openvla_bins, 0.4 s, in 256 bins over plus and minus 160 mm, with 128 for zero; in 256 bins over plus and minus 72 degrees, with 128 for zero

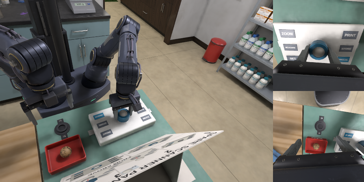R -283 72 540, -12 71 69, 74 -40 54, 110. L -58 101 678, -12 71 69, -90 22 -38, 56. Base. Camera 597, 12 -71 -69

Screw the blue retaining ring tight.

128 128 128 128 128 128 255 128 128 128 128 128 128 167 128 128 128
